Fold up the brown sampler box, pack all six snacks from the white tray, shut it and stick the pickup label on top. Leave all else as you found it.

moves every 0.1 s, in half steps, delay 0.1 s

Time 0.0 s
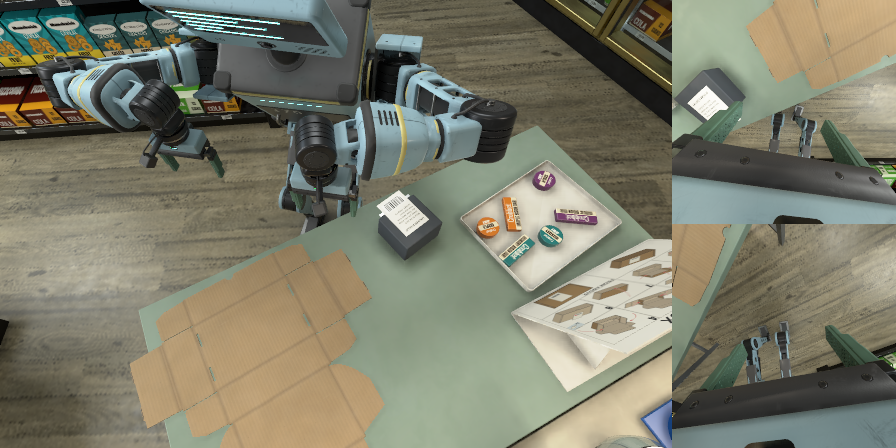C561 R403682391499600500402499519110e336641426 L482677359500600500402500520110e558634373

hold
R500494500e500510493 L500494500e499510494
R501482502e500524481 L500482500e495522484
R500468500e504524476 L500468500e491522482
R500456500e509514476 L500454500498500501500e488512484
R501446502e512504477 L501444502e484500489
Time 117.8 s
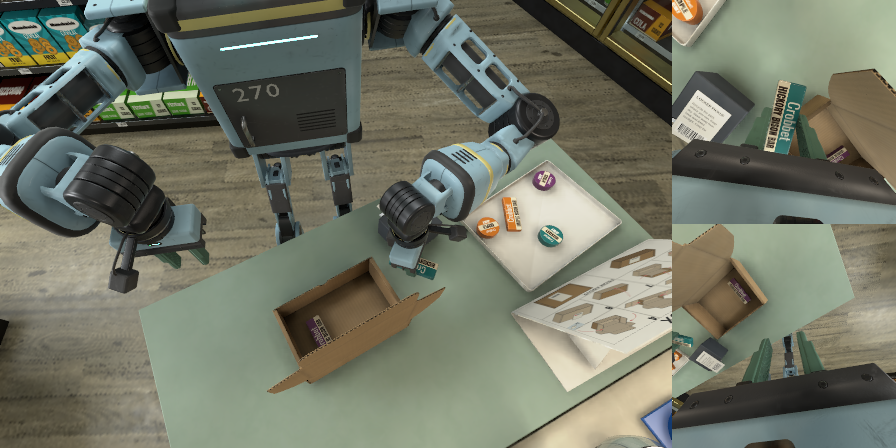C561 R432638313500600500401500487035e364606341 L526691329516598492456500410036e578644380

L394528435498550501500
L397530436498548501500
L403530439498546501500
L422524451498538501500
L444518466500528500500
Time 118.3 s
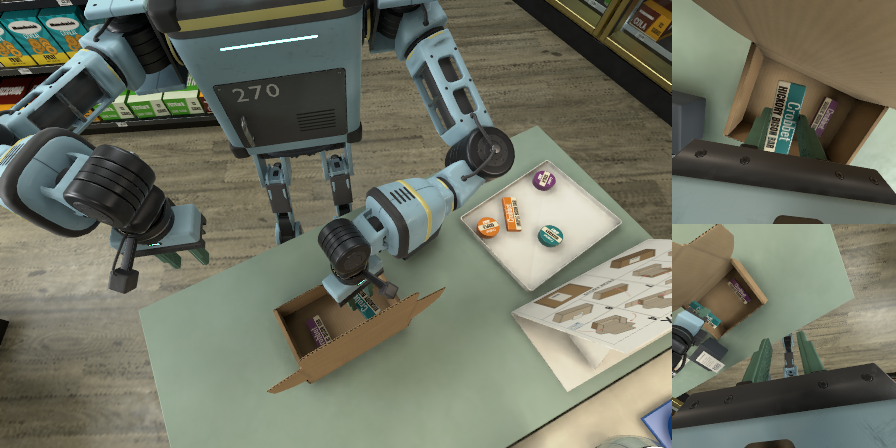C561 R432638313500600500401500487035e364606341 L497698312511598486420500440036e555645364

L473510481498514501500
hold
hold
L502500499
L499504498
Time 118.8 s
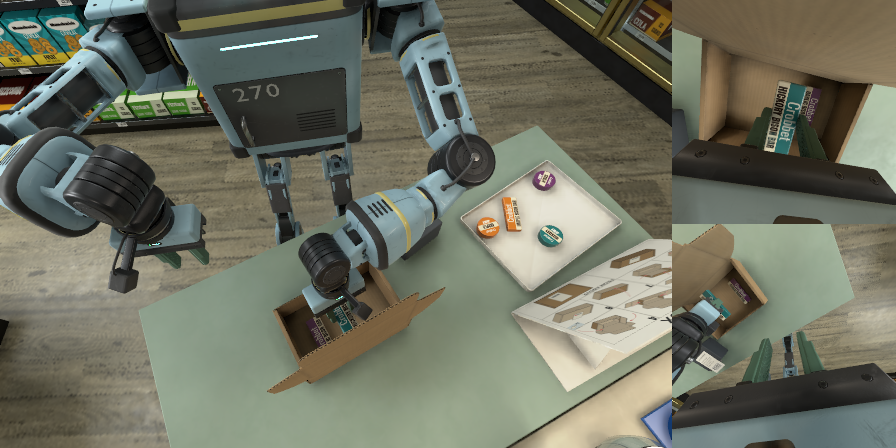C561 R432638313500600500401500487035e364606341 L489700307508598484413500451036e548645361

L499526498
L500554500
L502574499
L500582500500500500500
L500574500
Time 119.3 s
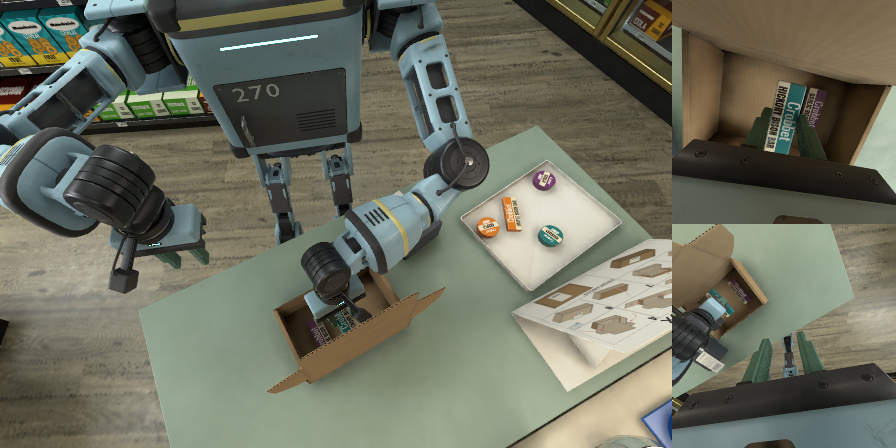C561 R432638313500600500401500487035e364606341 L489711307508598485413500451036e546649362

L500560500e484530512
L501546502
L501532502
L500514500500502500500
hold
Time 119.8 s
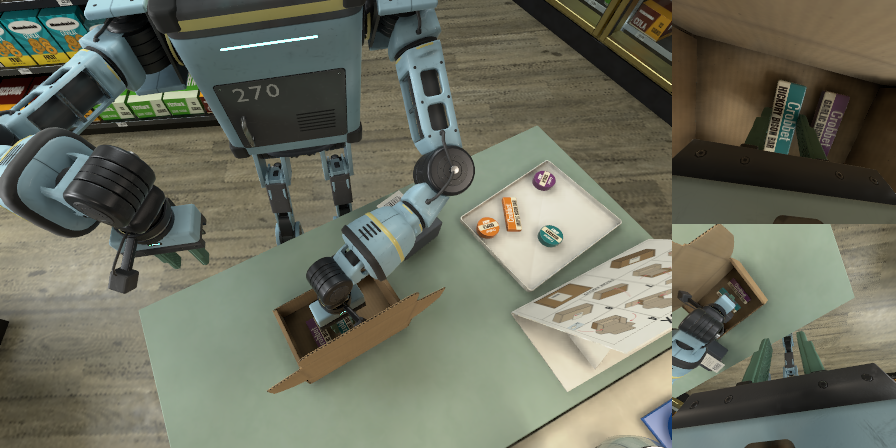C561 R432638313500600500401500487035e364606341 L489726307508598484413500451036e542655365

hold
L500500500
L500500500500500500510
L500500500500500500509
hold
hold
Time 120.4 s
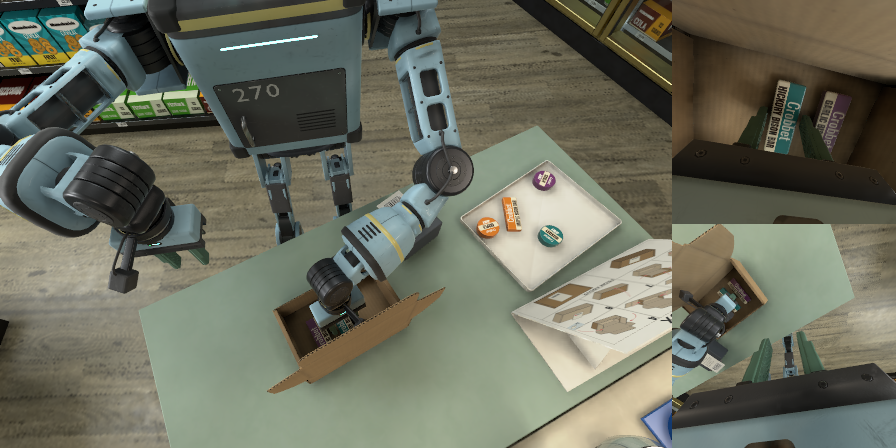C561 R432638313500600500401500487035e364606341 L489727307508598485413500451046e542655365

L500494500
L500468500
L500438500
L502414499
L509406504
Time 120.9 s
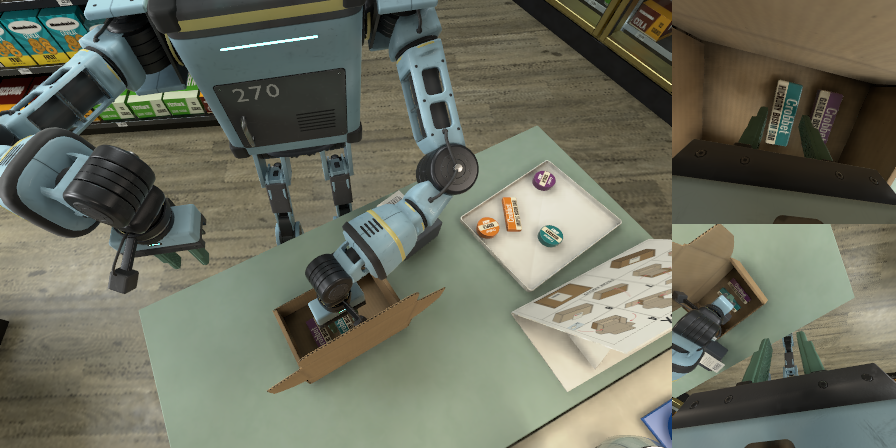C561 R432638313500600500401500487035e364606341 L489720307508598484413500451045e544653364

L540424525500504500500
L576454550502510499500
L601478563502514499500e609492554
L610494567500516500500
L612504570500516500500
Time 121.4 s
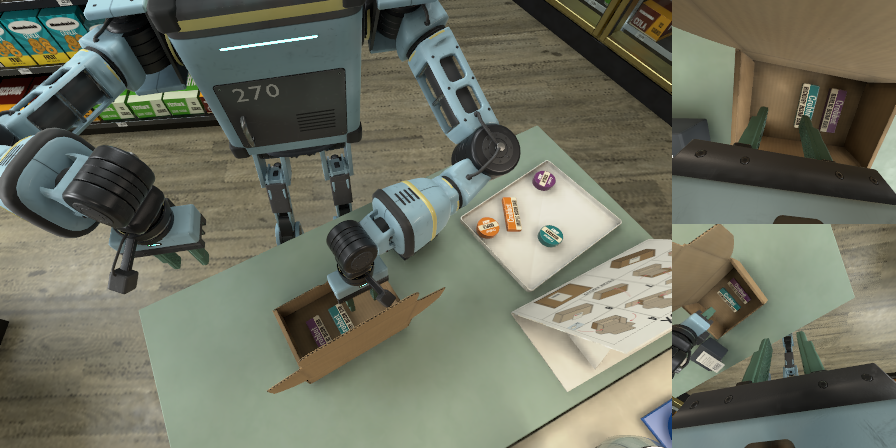C561 R432638313500600500401500487035e364606341 L504702316508598484410500457045e563646369

L612504570503516501500
L610504572503516501500
L610506572502516499500
L610510572502516499500
L610510572500516500500
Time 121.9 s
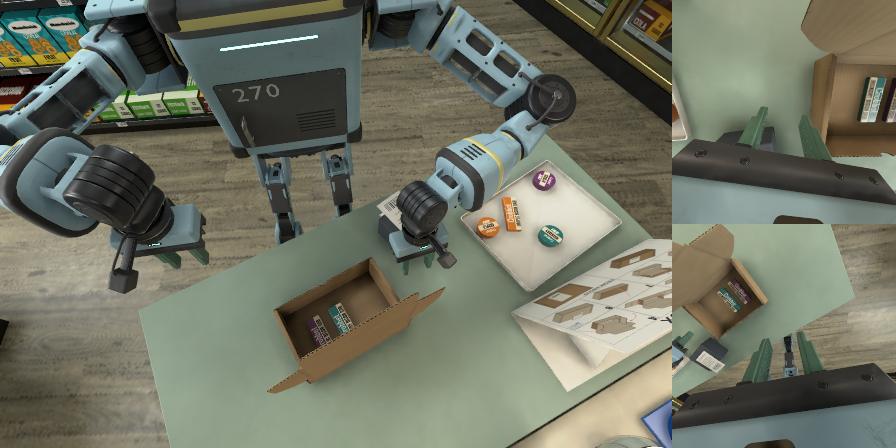C561 R432638313500600500401500487035e364606341 L534703335505598483404500472045e591639394

L610510572500516500500
L610508572502516499500
L608508571502516499500
L608510571500514500500
L608510571500514500500
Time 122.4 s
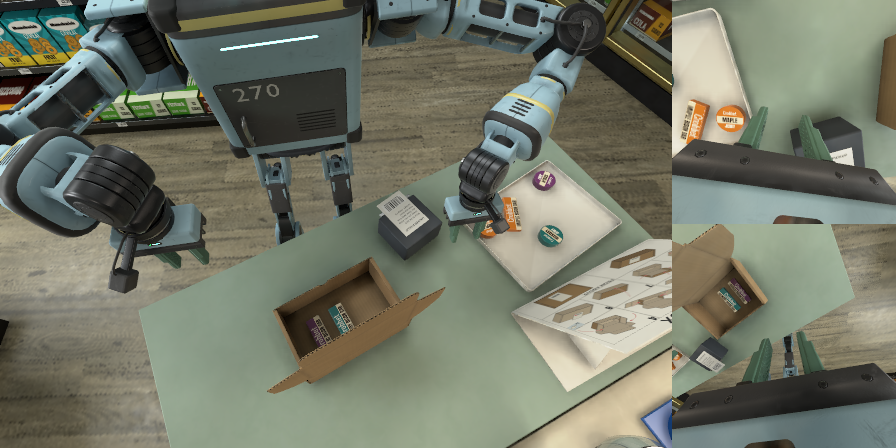C561 R432638313500600500401500487035e364606341 L565706355502598483401500487045e605625424

L609510570502516499500
L607510569502516499500
L602510565500514500500
L583506553500512500500
L560504539500510500500
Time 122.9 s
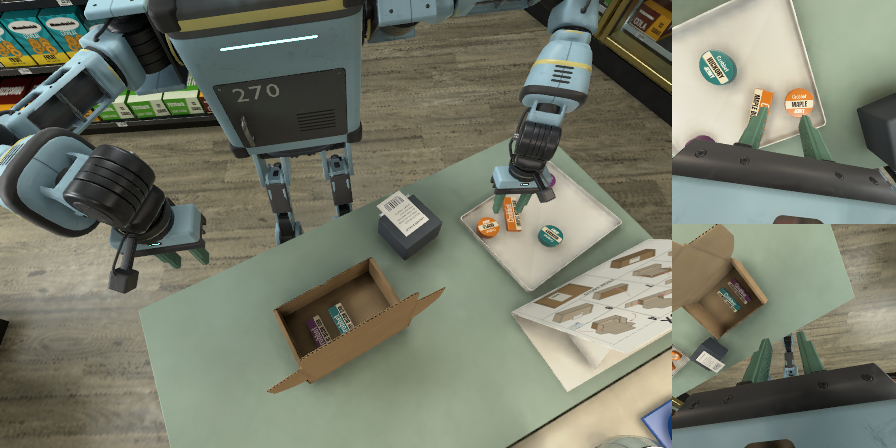C561 R432638313500600500401500487035e364606341 L594709374500598482400500501045e605609445

L530502519
L510500506
hold
L500500500
hold
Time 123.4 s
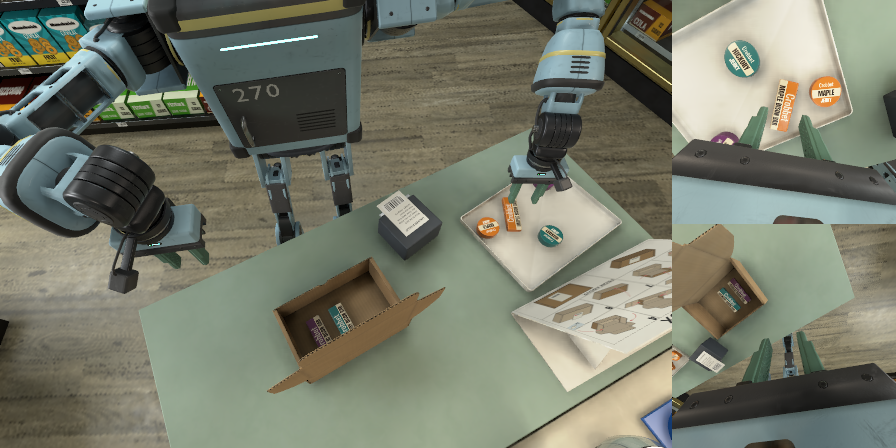C561 R432638313500600500401500487035e364606341 L602709379499598482400500505045e605605448

hold
L498502501
hold
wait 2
L499528498500500500510
L500556496
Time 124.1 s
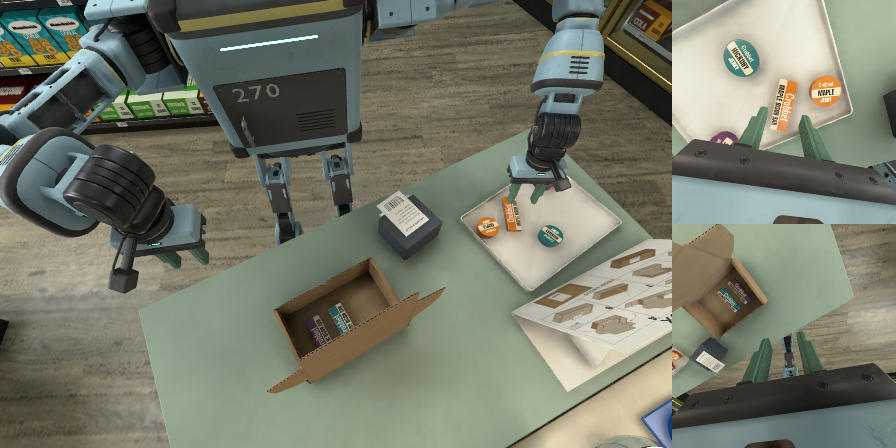C561 R432638313500600500401500487035e364606341 L602710379499598482400500505046e605605448

L500562496
L501554497
L500546500500502500500
L500538500
L500522500
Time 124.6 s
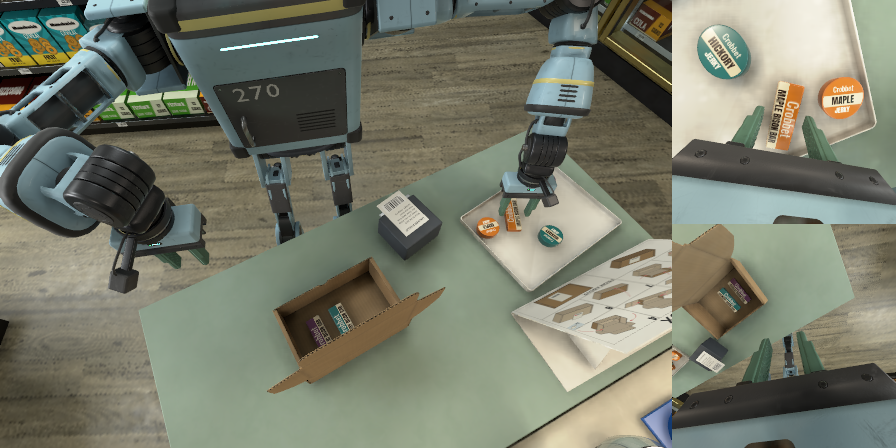C561 R432638313500600500401500487035e364606341 L602725378499598483400500506055e606614441

L500508500
hold
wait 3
L502498499
hold
hold
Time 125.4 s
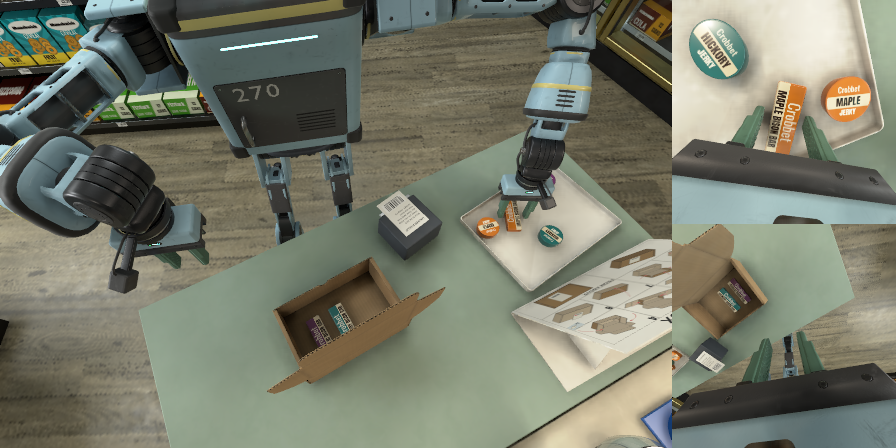C561 R432638313500600500401500487035e364606341 L602727378499598483400500506055e606615440

hold
L500500500500500500478
hold
hold
hold
hold
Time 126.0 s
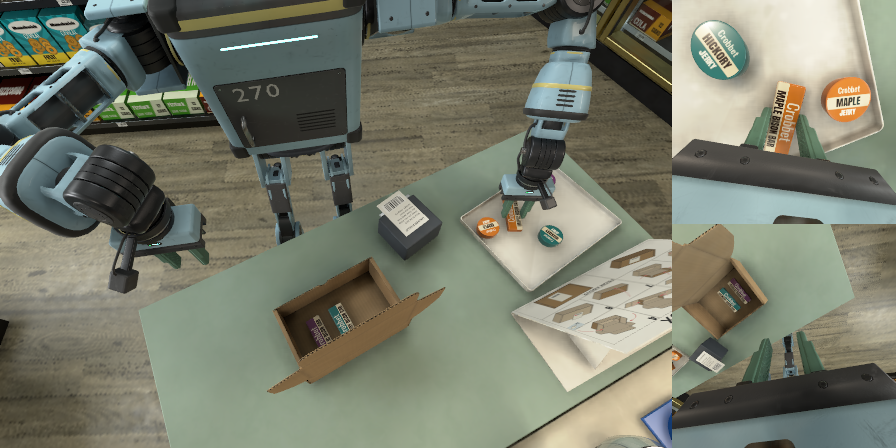C561 R432638313500600500401500487035e364606341 L602727378499598483400500506035e606615440

L500500500500500500496
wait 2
L500474500
L496450498500498500500
L476438484500496500500
L452438470500492500500
L427444453500488500500
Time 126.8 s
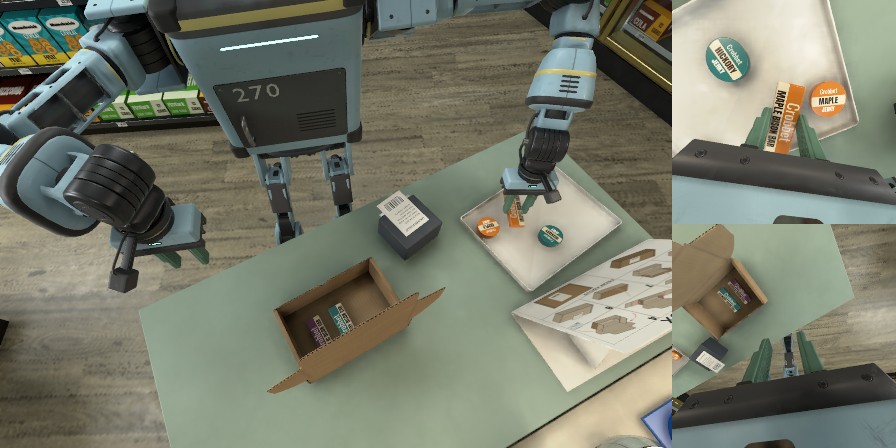C561 R432637313500600500401500487035e364606341 L599716376499598482400500504035e606611443

L409454441500486500500
L401460436500484500500
L401460436500484500500
L403460435500484500500
L403460435500482500500
